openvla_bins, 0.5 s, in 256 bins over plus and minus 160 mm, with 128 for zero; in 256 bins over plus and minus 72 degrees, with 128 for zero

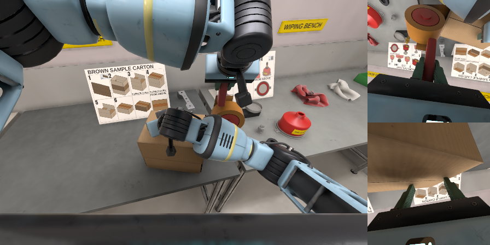R -95 4 552, -36 -1 93, -88 34 -33, 72. L 116 -108 420, 11 14 98, -99 -4 12, 22. Base. Head 0 45. Camera 596, 0 -71 -71

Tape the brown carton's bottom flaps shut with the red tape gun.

128 128 128 128 128 128 168 131 107 107 128 128 128 0 128 128 128 128 128
